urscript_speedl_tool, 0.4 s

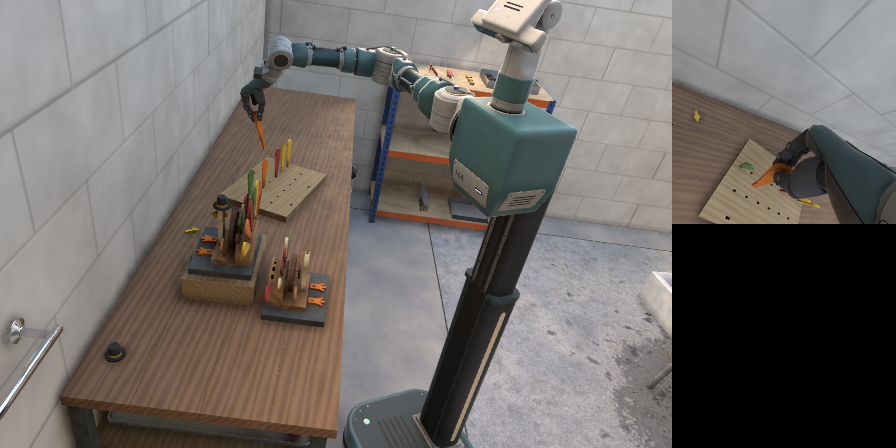R -168 620 1521, 20 98 1, -90 18 41, 1, tips 15 39 125, 24 53 126, 6 55 125, -10 43 56, -22 42 51. Base. Camera 960, 7 54 84, 99 -13 0

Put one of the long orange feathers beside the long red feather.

speedl(in_tool([0.199, -0.121, -0.066, 0.50, -0.48, 0.12]), a=5)
rq_move(255)
set_thumb([0.000, 0.000, 0.000])
set_index([0.000, 0.000, 0.000])
set_middle([0.000, 0.000, 0.000])
set_ring([0.000, 0.000, 0.000])
set_little([0.000, 0.000, 0.000])
set_base([0.000, 0.000, 0.000])
